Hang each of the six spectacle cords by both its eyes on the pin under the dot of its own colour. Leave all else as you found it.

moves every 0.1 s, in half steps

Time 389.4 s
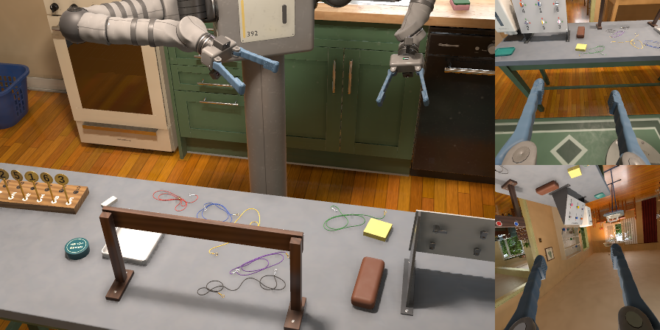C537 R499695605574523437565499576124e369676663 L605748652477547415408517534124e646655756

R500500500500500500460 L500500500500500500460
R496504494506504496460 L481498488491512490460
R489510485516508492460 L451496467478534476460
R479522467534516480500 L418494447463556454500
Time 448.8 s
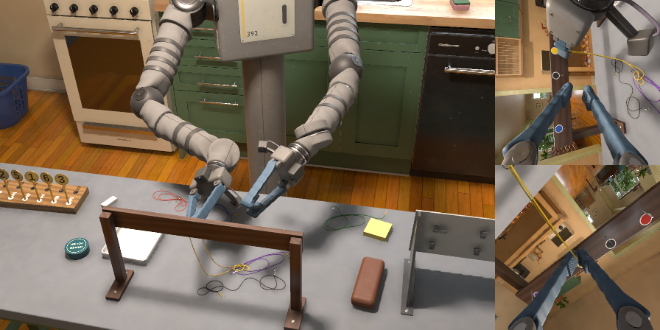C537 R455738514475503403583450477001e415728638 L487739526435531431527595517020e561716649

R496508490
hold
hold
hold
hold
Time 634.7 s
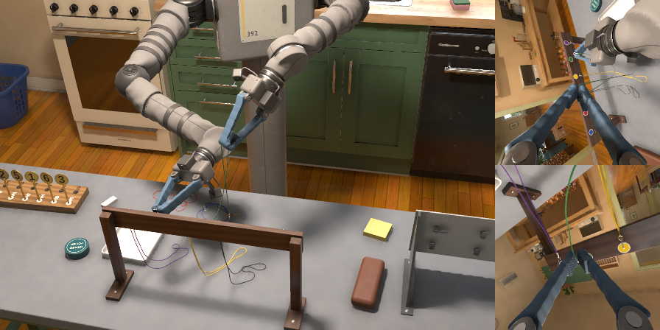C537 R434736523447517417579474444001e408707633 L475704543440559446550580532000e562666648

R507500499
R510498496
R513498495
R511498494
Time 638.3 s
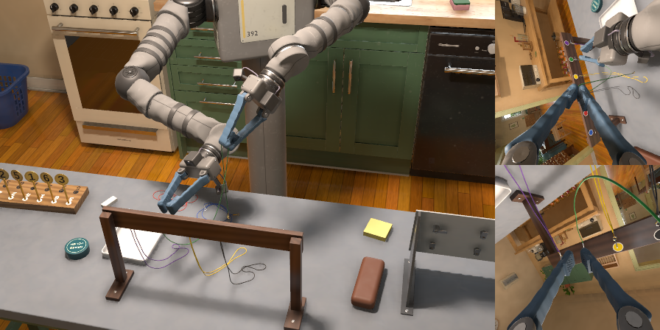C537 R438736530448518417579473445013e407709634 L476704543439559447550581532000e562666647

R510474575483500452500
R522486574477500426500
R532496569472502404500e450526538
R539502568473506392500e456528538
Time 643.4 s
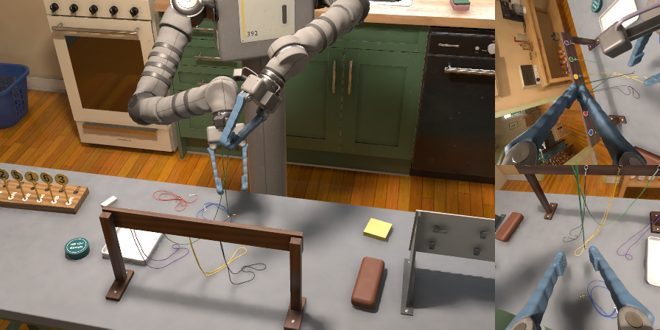C537 R477748556507570429401500490045e410738646 L476704543439559447550581532000e562666647

hold
hold
hold
hold
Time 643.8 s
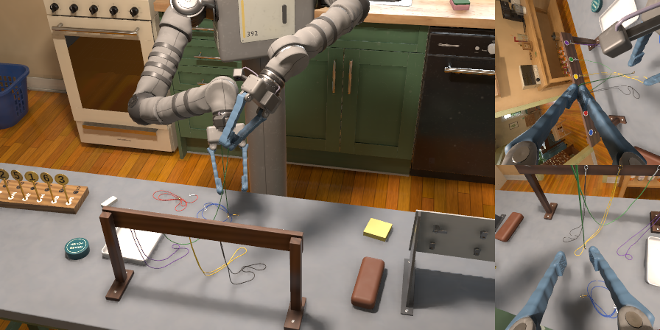C537 R477748556507570429401500490045e410738646 L476704543439559447550581532000e562666647

hold
hold
R500504494500508500485
R501508487500520500500
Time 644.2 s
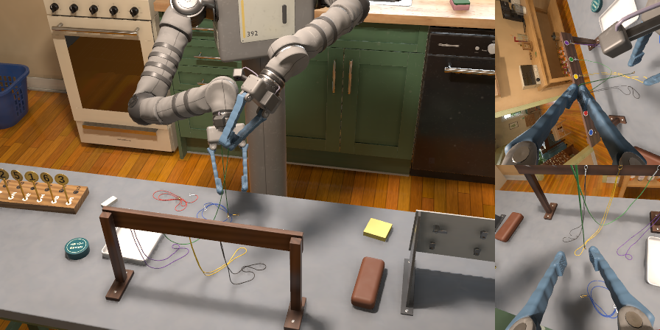C537 R477748556506570429400500491045e411738646 L476704543439559447550581532000e562666647

R501516477500540500500
R498522467500560500500
R494528463500574500500
R487530462499582502500
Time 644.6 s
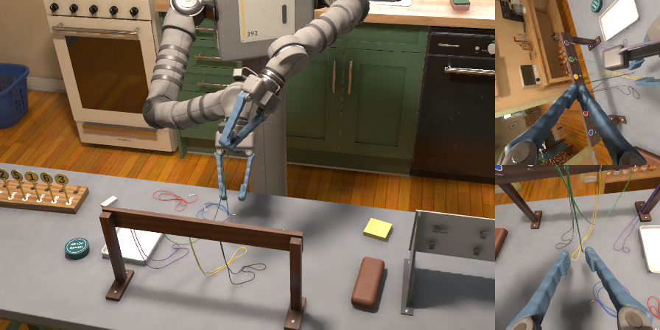C537 R477752551487570430402500518030e424740643 L476704543439559447550581532000e562666647

R481530466499582502500e633496477
R478530474499578502500e623484479
R478522480497564503500
R483518489497548501500
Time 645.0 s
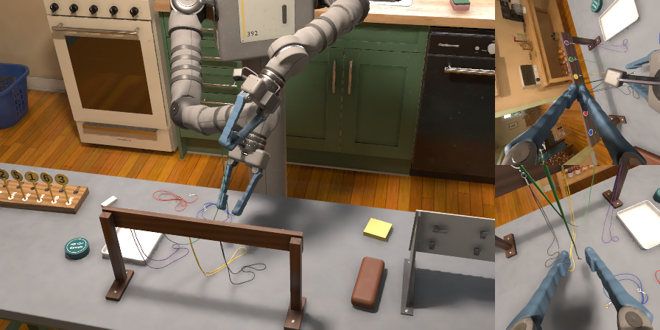C537 R473757546459570442418500558030e444739639 L476704543439559447550581532000e562666647

R490510494497528501500
hold
hold
R498498499499502502500
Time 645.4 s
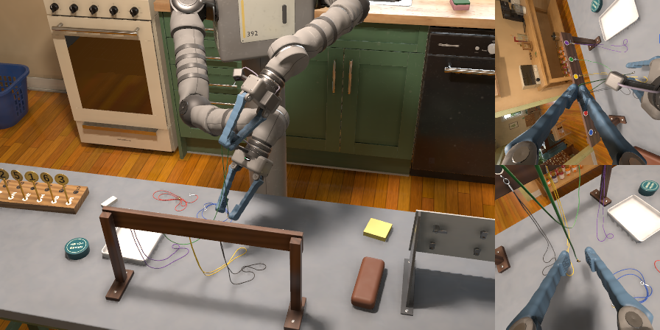C537 R472758545452570447426500567030e450737638 L476704543439559447550581532000e562666647

hold
hold
R500500500
hold
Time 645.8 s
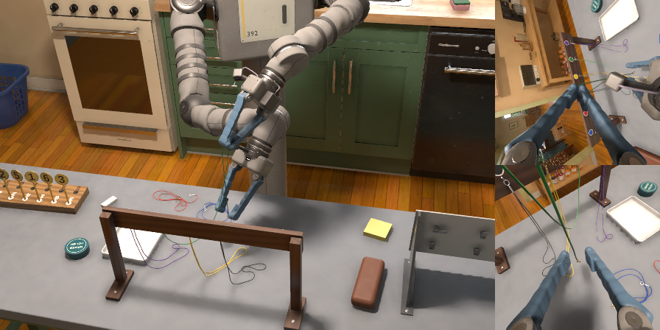C537 R472758545451569447427500568030e450737638 L476704543439559447550581532000e562666647

hold
hold
R500500500500500500486
hold
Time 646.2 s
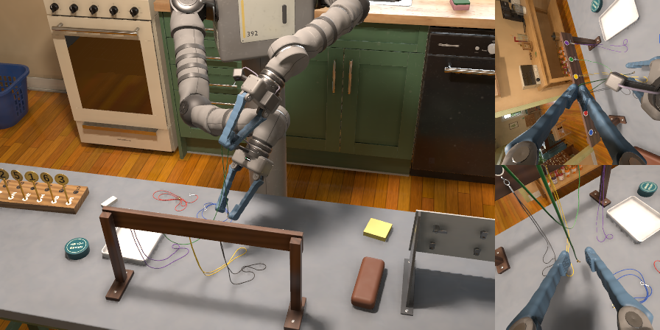C537 R472758545451569447426500568030e450737638 L476704543439559447550581532000e562666647

R501500498
hold
hold
hold
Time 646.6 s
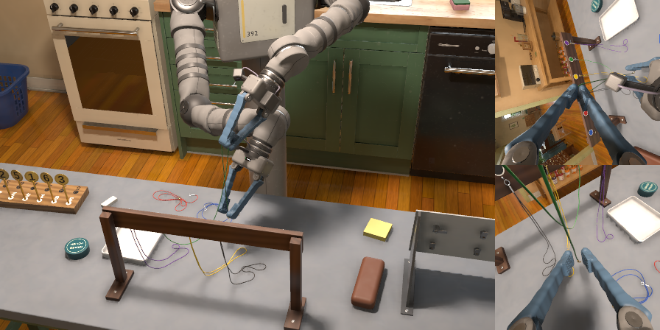C537 R472758545451569447427500568016e450737638 L476704543439559447550581532000e562666647

hold
hold
R502500501501500498484
hold
